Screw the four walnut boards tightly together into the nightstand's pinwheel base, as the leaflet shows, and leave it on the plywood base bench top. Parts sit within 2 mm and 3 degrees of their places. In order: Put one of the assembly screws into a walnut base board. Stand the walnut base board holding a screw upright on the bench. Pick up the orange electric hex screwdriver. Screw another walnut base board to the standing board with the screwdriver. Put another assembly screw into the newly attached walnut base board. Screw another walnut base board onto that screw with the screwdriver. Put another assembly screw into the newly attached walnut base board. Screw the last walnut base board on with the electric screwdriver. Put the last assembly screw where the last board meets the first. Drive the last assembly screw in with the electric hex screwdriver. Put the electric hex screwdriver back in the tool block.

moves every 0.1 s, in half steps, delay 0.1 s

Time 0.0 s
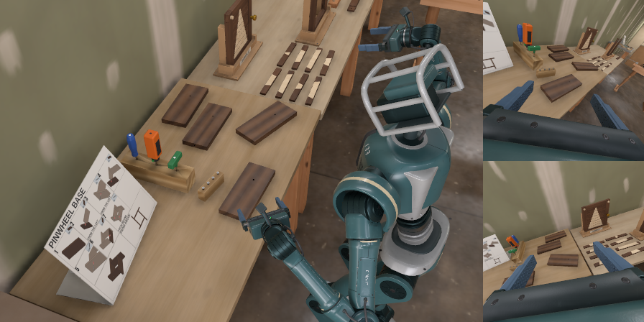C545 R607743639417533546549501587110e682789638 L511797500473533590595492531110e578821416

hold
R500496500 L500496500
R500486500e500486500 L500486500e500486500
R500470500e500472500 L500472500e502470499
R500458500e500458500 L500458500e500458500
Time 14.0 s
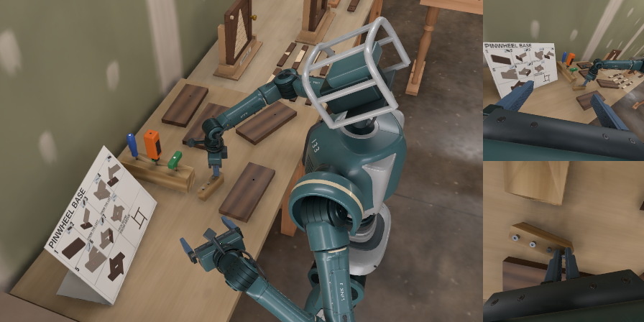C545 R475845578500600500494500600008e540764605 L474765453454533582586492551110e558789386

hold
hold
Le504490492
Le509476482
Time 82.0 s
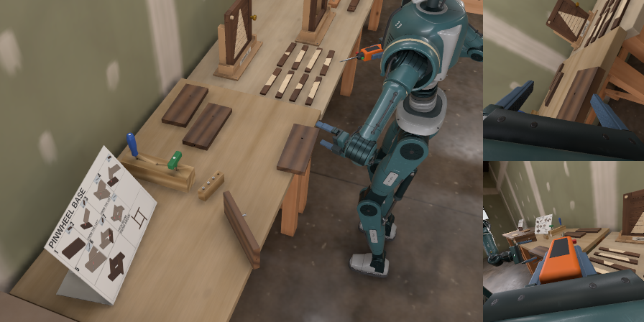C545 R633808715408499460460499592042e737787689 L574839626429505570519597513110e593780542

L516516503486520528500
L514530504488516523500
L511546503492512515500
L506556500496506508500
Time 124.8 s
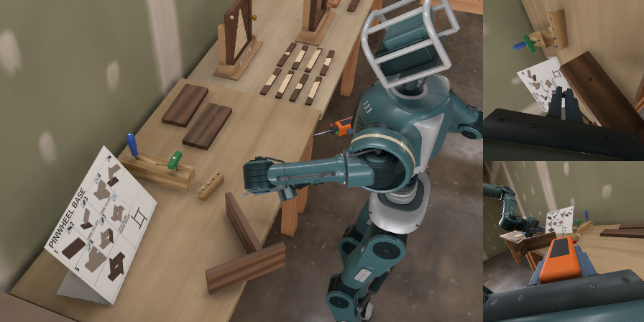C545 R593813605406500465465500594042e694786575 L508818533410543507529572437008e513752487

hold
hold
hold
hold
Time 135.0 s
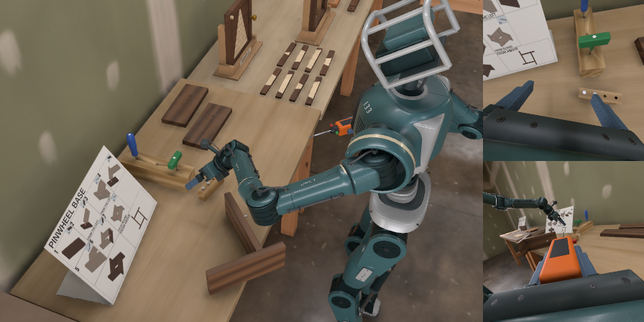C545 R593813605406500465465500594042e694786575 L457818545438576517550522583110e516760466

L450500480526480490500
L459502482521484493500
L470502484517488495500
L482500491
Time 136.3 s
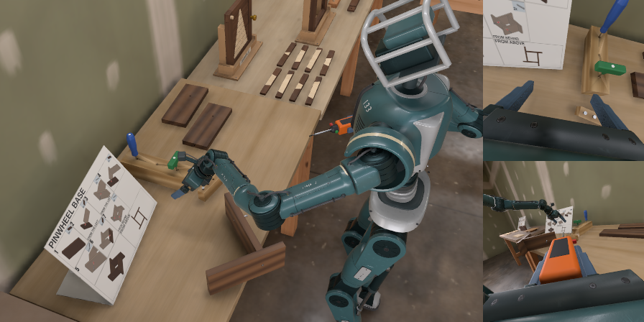C545 R593813607406500465465500594042e694786577 L447819542440577525538500593110e517761465

B504483500
B505481499
B505478499
B505476500
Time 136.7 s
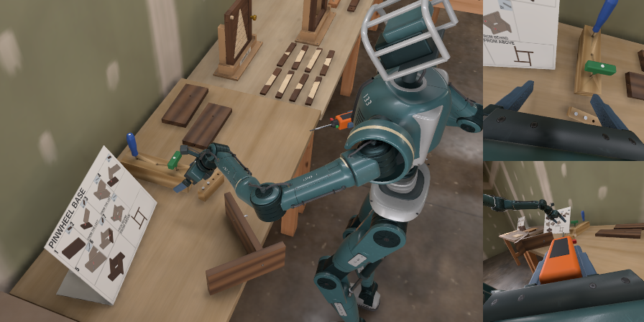C545 R594813615406500465465500594042e695786584 L448819550441577525538500593110e518761473

B506474500
B507471500
B508469499
B508467499
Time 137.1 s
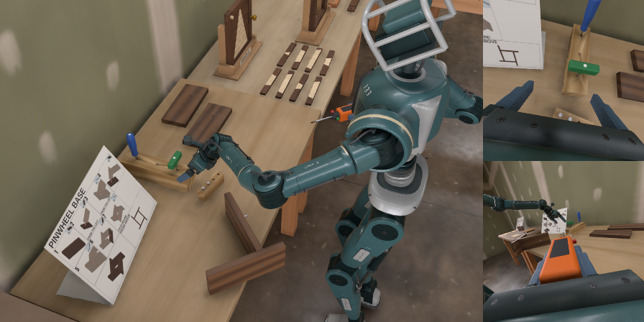C545 R597813628406500465465500594042e698786598 L450819564441577525538500593110e520761487

B508465499
B508463500
B509462500
B509462499
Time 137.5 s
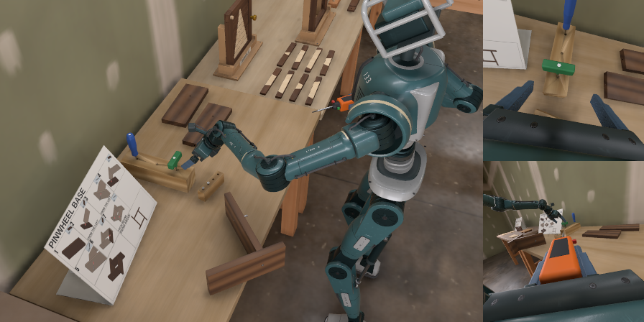C545 R600813644406500465465500594042e701786614 L453819579441577525538500592110e523761503

B509461499
B509460499
B509459500
B509459500
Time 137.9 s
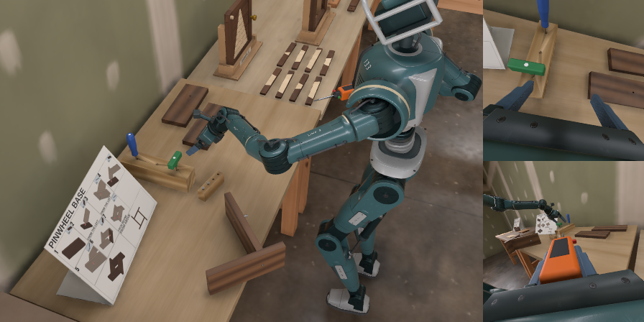C545 R602813659406500465465500594042e703786626 L455819595441577525538500592110e525761516

B510459499
B510460499
L500500500 B509461499
B509461500
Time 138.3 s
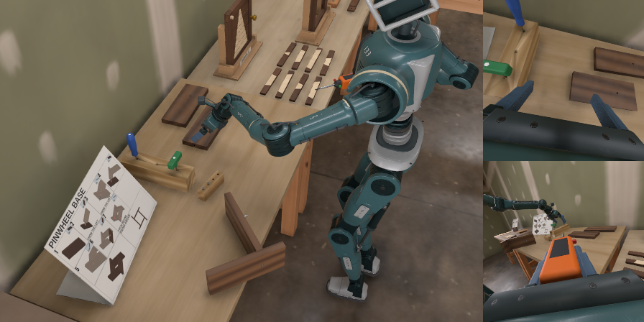C545 R606813678406500465465500594042e707786648 L459819615441577525538500592110e529761538

B509462500
B509463499
B508465499
B508466499
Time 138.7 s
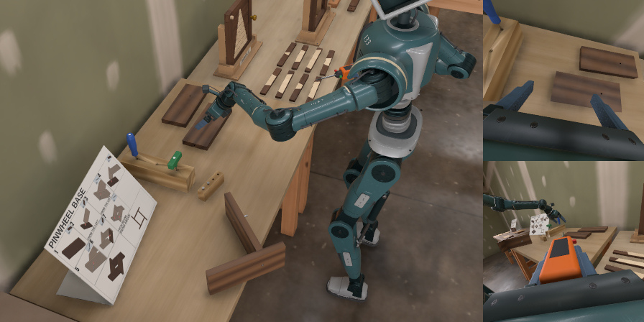C545 R608813692406500465465500594042e709786660 L461819629441577525539500592110e531761550

B507468500
B507470500
B506473500
B506475499
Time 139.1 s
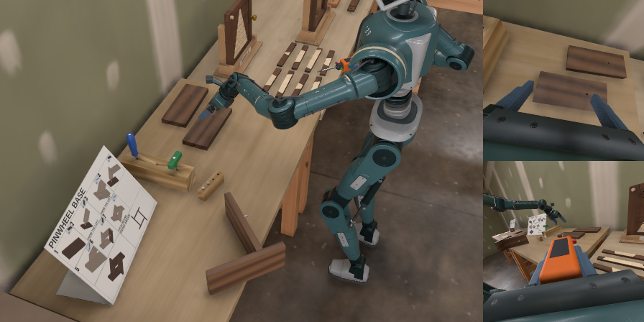C545 R611813706406500465465500594042e711786673 L464818643441577525539500592110e533761564

B505478499
B505480500
B504483500
B503486500
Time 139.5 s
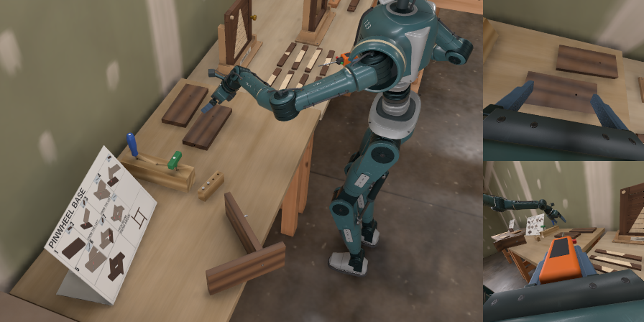C545 R613813716406500466466500594042e713786685 L466819653441577525539500592110e535761576

B502489500
B502492500
B502495500
hold
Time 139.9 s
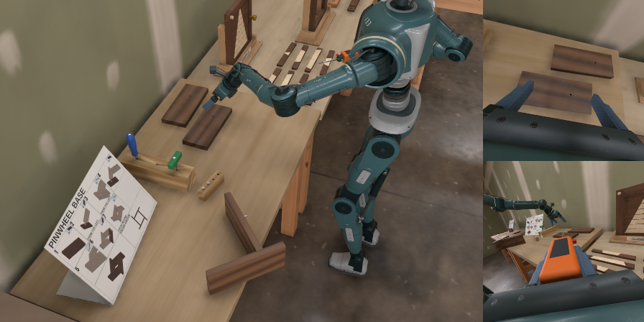C545 R613813720406500466466500594042e714786689 L466818657441577525539500592110e536761580

hold
hold
hold
hold
L499516498
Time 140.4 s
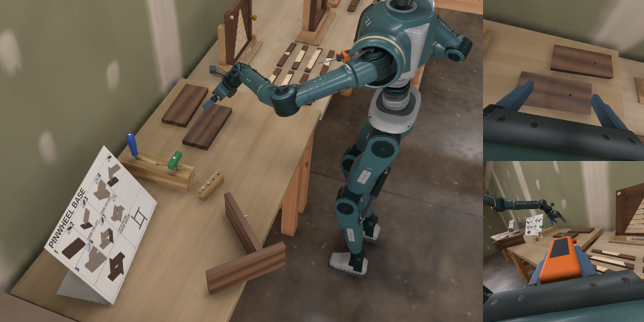C545 R613813720406500466466500594042e714786689 L466819657441577525539500592110e536761580

L499534496
L499550496
L498556494
L498552494
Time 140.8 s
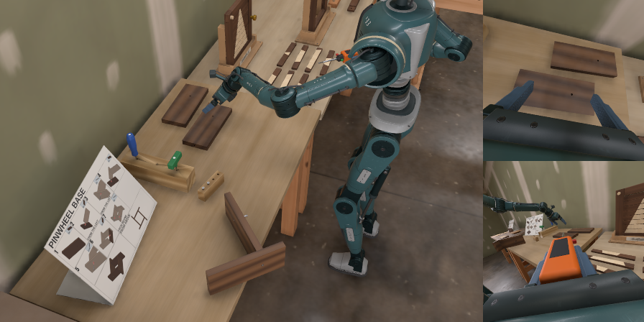C545 R613813720406500466466500594042e714786689 L466826656441577525539500592110e537765581

L500542494
L499524498
L500508500
hold
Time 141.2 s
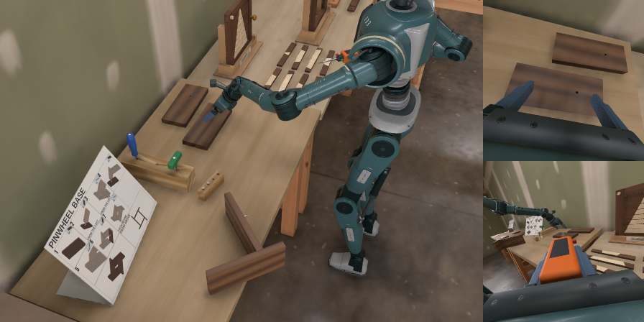C545 R613813720406500466466500594042e714786689 L465834655441577525539500592110e537768582

hold
L499500498
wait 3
L483514505
L466528511500498500500
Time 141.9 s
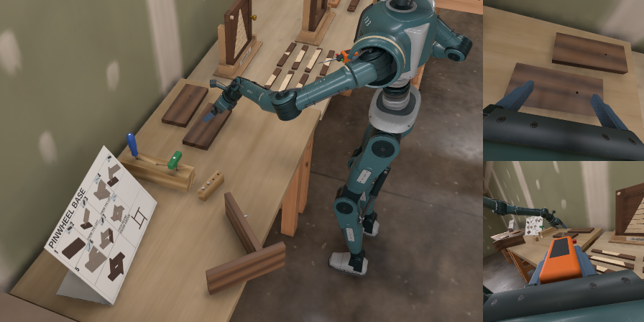C545 R613813720406500466466500594042e714786689 L465834655441577525539500592110e537768584

L449544518500496500500
L443552518500496500500
L454554514500496500500
L471548509
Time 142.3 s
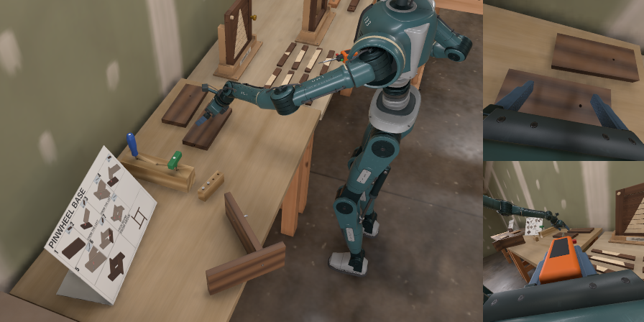C545 R613813720406500466466500594042e714786689 L454843658441577524537500593110e538773600

L489536504
L496528501
L500524500
L502532499
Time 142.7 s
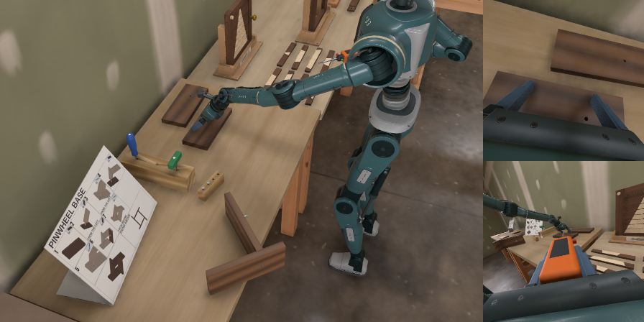C545 R614813720406500466466500594042e714785689 L452849659439576523536500593110e540776607

L503534497
L505534496
hold
hold
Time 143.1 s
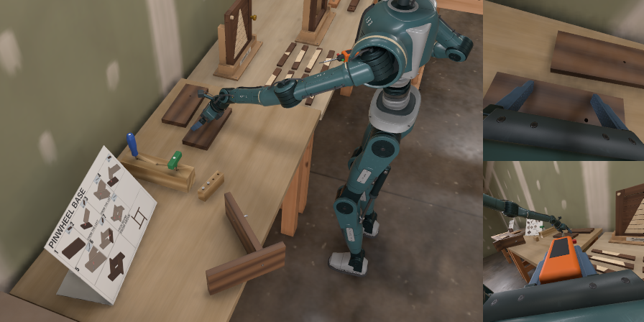C545 R614813720406500466466500594042e714786689 L451849659438575523536500593110e540776608

hold
L511534494
L518534490
L534534483
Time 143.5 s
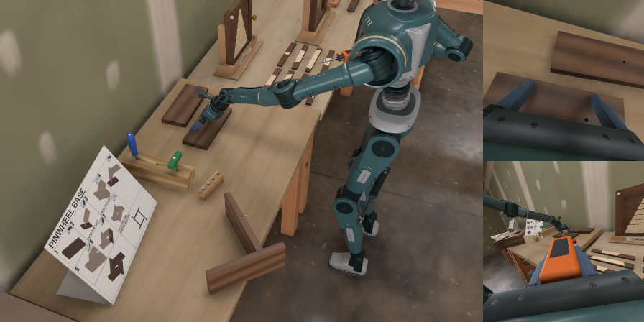C545 R614813720406500466466500594042e714786689 L451849659438575523536500593110e540776607

L553534475
L570536463
L582534455
L591534450
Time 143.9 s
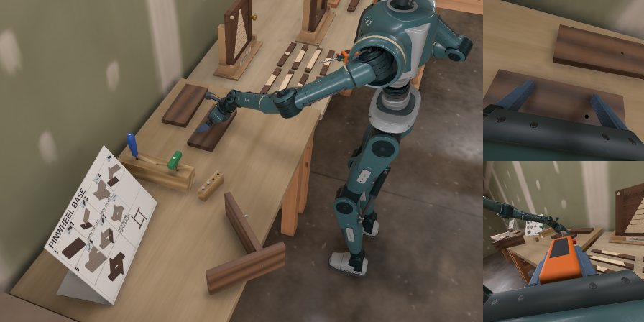C545 R614813720406500466466500594042e714786689 L460849656437574524536501593110e539776595

L596534451
L598532450
L599532448
L597532449
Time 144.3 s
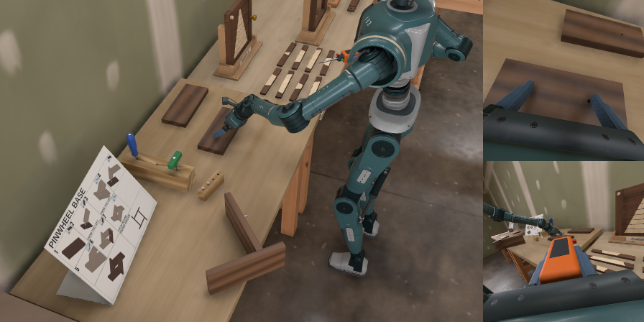C545 R614813720406500466466500594042e714786689 L479849646437574524536501593110e545777573

L595530449
L598530450
L598530450
L598530450499500490500
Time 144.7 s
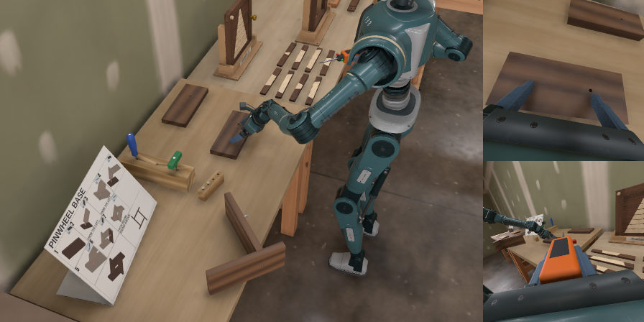C545 R614813720406500466466500594042e714786689 L494849639437574524536501593110e549777563

L597528449
L597528449
L596528451
L598528450
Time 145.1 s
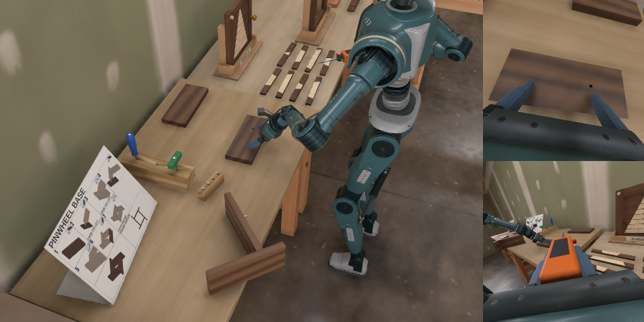C545 R614813720406500466466500594042e714786689 L511849630437574524537501593110e556775553

L598526450e527486464
L597526449
L595526449
L592524452498500488500
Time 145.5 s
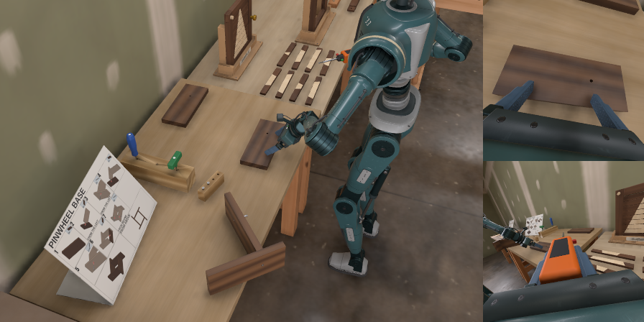C545 R613813720406500466466500594042e714786689 L528850622436573525537501593110e562772545

L589524455
L576524461
L559524469
L545524475
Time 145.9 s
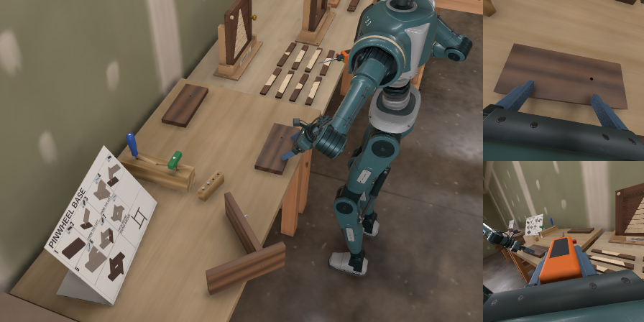C545 R613813720406500466466500594042e714786689 L542850615437574525538501592110e568770539

L534524481
L525524486
hold
L515524489
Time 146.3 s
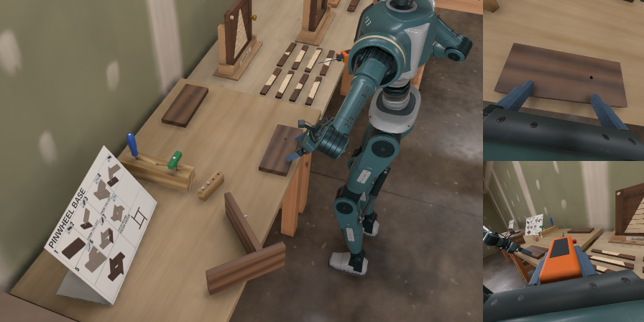C545 R613813720406500466466500594042e714786689 L546850614437574525538501592110e569769538

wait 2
L507506496
L496490501
L466482517502496493500
L438482530501494497500
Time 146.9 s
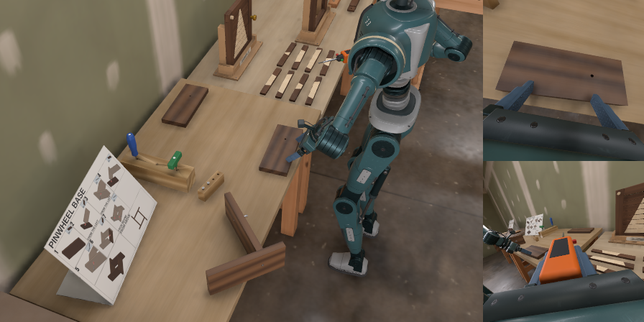C545 R613813720406500466466500594042e714786689 L546850613440576524538501593110e569768537

L425490536499492498500
L425498536499492498500
L446512528500494500500
L469524516
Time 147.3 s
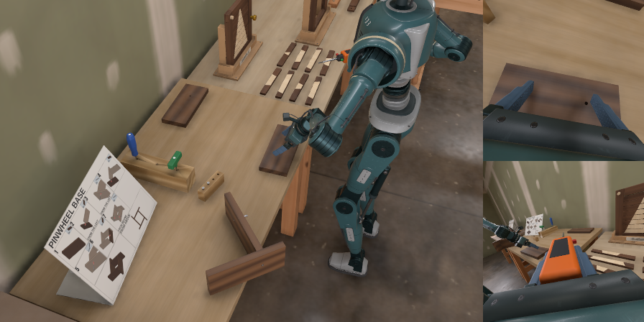C545 R613813720406500466466500594042e714786689 L531847620440577521533500594110e564770542

L491528505
L498524501
L501532497
L503538497
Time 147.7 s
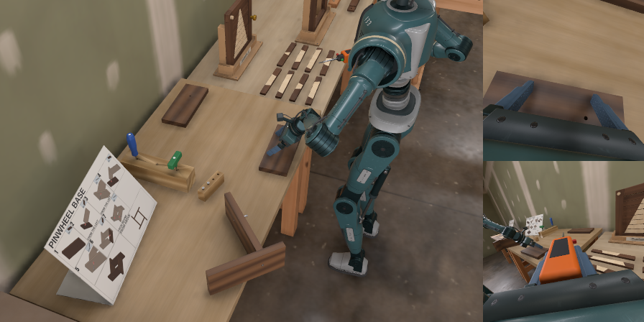C545 R614813720406500466466500594042e714785689 L527850622438576520532501595110e562774545

L507540496
L515540493
L526540488500500492500
L539540484
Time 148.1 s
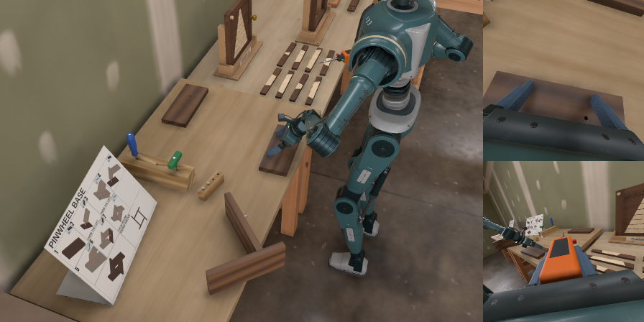C545 R614813720406500466466500594042e714786689 L527850622436574521532501595110e563774545

L559540475
L576540468
L583540463
L575540466
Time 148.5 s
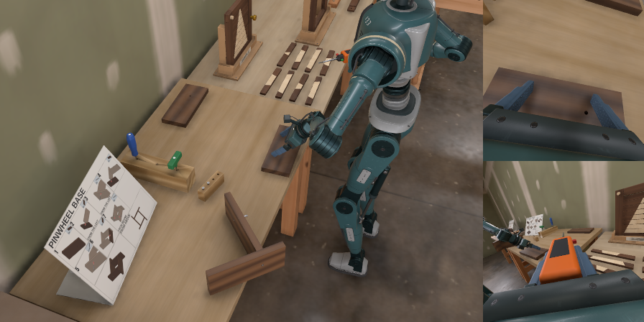C545 R614813720406500466466500594042e714786689 L533850620435572522532501595110e565774543

L568540468e510500493
L560538471497498484500
L549538474
L539538477
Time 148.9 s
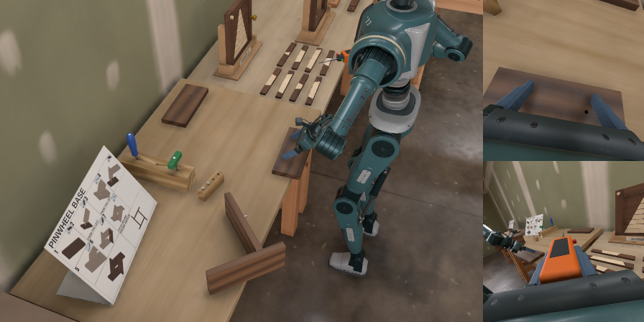C545 R614813720406500466466500594042e714786689 L544850616434572522532501595110e568773540

hold
L526538483
hold
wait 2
L518528490
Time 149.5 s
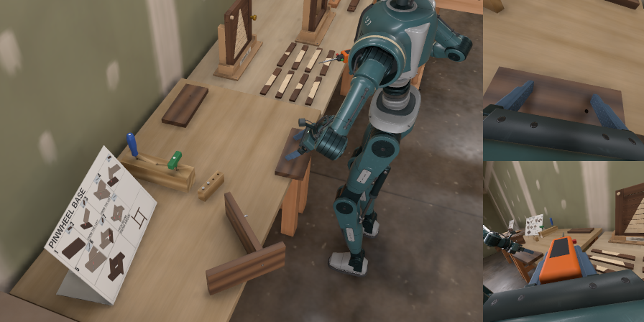C545 R614813720406500466466500594042e714786689 L545850616434572522532501595110e569773540

L512512492
L507488496
L503462491498502494500
L515458466496508508500
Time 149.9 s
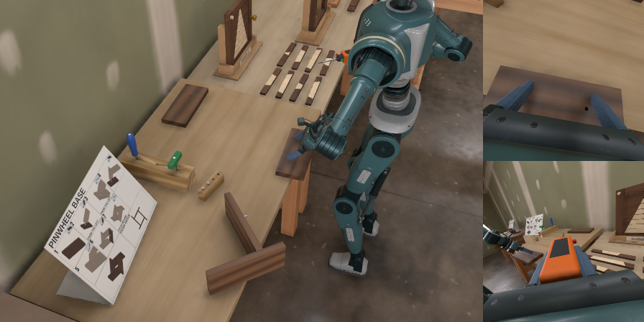C545 R613813720406500466466500594042e714786689 L546848615438576520532501595110e568772540

L535478432491514518500
L547494416488518523500
L548498418485518526500
L544500425486520528500
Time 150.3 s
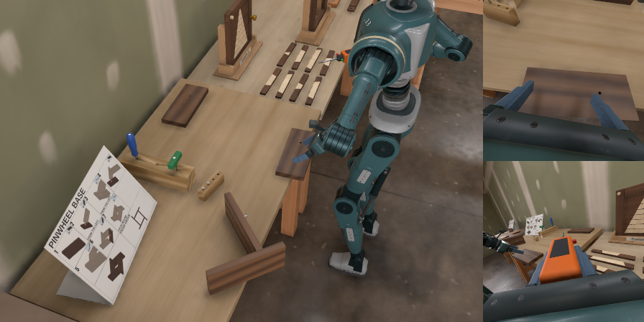C545 R613813720406500466466500594042e714786689 L553843601431569522541512590110e573762533

L542500432486520528500
L540498439484520528500
L540498448484522528500
L536498455486522528500
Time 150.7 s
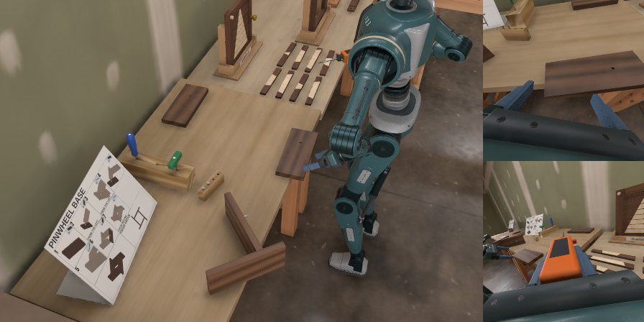C545 R613813720406500466466500594042e714786689 L563843586421555527551535579110e578758529

L534498462486522528500
L532500469484520528500
L528500476484520528500
L524498482486522528500
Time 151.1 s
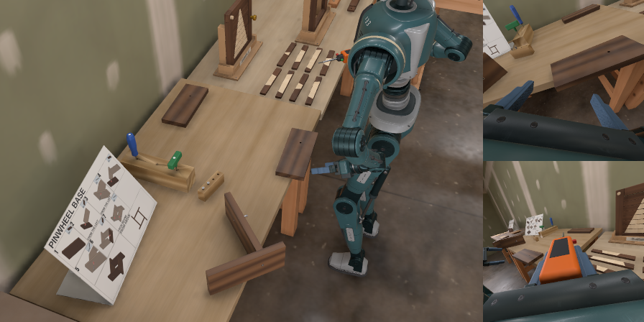C545 R613813720406500466466500594042e714786689 L569843580416544533553551567110e580761529

L524498488486522528500
L522500497484520528500
L518500505484520528500
L516498510486522528500e502530512
